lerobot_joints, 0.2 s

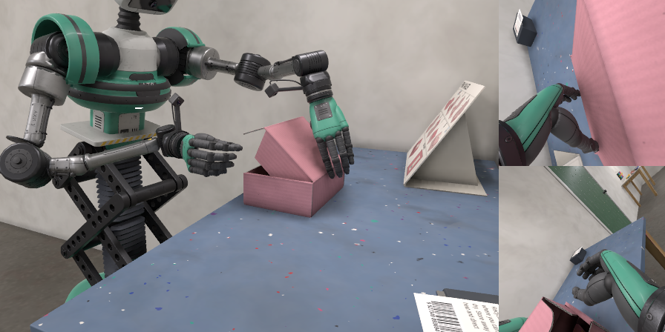R joints 18 30 -39 120 -54 -65 161, 567 -150 918, 94 35 -4, 35 -94 5, 24, tips 15 27 124, 21 66 126, 4 67 125, -13 67 122, -27 69 109. L joints 90 6 -68 45 57 -78 -28, 688 67 878, 6 51 -86, -54 74 40, 96, tips 15 10 123, 21 -106 124, 4 -106 125, -13 -107 121, -28 -104 102. Torso joints 196. Base. Camera 1051 -776 1089, -56 79 -25, 82 58 1
{"right_j1.pos": 18.0, "right_j2.pos": 30.4, "right_j3.pos": -38.9, "right_j4.pos": 119.7, "right_j5.pos": -54.4, "right_j6.pos": -65.4, "right_j7.pos": 161.3, "right_grip.pos": 25, "right_thumb_x.pos": 15.4, "right_thumb_y.pos": 27.0, "right_thumb_z.pos": 124.5, "right_index_x.pos": 21.0, "right_index_y.pos": 65.7, "right_index_z.pos": 125.5, "right_middle_x.pos": 3.9, "right_middle_y.pos": 66.5, "right_middle_z.pos": 125.3, "right_ring_x.pos": -12.6, "right_ring_y.pos": 67.0, "right_ring_z.pos": 121.6, "right_little_x.pos": -27.3, "right_little_y.pos": 69.0, "right_little_z.pos": 109.4, "left_j1.pos": 89.9, "left_j2.pos": 5.8, "left_j3.pos": -68.3, "left_j4.pos": 45.4, "left_j5.pos": 56.9, "left_j6.pos": -77.8, "left_j7.pos": -27.7, "left_grip.pos": 100, "left_thumb_x.pos": 15.1, "left_thumb_y.pos": 9.5, "left_thumb_z.pos": 122.9, "left_index_x.pos": 21.2, "left_index_y.pos": -105.8, "left_index_z.pos": 124.2, "left_middle_x.pos": 3.8, "left_middle_y.pos": -106.4, "left_middle_z.pos": 125.4, "left_ring_x.pos": -12.7, "left_ring_y.pos": -106.8, "left_ring_z.pos": 121.2, "left_little_x.pos": -27.9, "left_little_y.pos": -104.1, "left_little_z.pos": 102.4, "t1.pos": 195.8, "forward.pos": 0.0, "left.pos": 0.0, "turn_left.pos": 0.0}

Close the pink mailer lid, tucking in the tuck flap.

{"right_j1.pos": 18.9, "right_j2.pos": 30.4, "right_j3.pos": -40.2, "right_j4.pos": 121.4, "right_j5.pos": -54.2, "right_j6.pos": -69.4, "right_j7.pos": 151.8, "right_grip.pos": 17, "right_thumb_x.pos": 15.4, "right_thumb_y.pos": 32.0, "right_thumb_z.pos": 124.5, "right_index_x.pos": 21.0, "right_index_y.pos": 59.7, "right_index_z.pos": 125.5, "right_middle_x.pos": 3.9, "right_middle_y.pos": 61.5, "right_middle_z.pos": 125.3, "right_ring_x.pos": -12.6, "right_ring_y.pos": 62.0, "right_ring_z.pos": 121.6, "right_little_x.pos": -27.3, "right_little_y.pos": 64.0, "right_little_z.pos": 109.4, "left_j1.pos": 89.5, "left_j2.pos": 6.6, "left_j3.pos": -68.4, "left_j4.pos": 46.9, "left_j5.pos": 56.5, "left_j6.pos": -77.6, "left_j7.pos": -26.5, "left_grip.pos": 100, "left_thumb_x.pos": 18.7, "left_thumb_y.pos": 8.0, "left_thumb_z.pos": 122.9, "left_index_x.pos": 21.5, "left_index_y.pos": -105.8, "left_index_z.pos": 124.3, "left_middle_x.pos": 3.9, "left_middle_y.pos": -106.8, "left_middle_z.pos": 125.2, "left_ring_x.pos": -12.4, "left_ring_y.pos": -106.2, "left_ring_z.pos": 122.1, "left_little_x.pos": -27.8, "left_little_y.pos": -104.2, "left_little_z.pos": 102.3, "t1.pos": 195.7, "forward.pos": 0.1, "left.pos": -0.1, "turn_left.pos": 0.0}
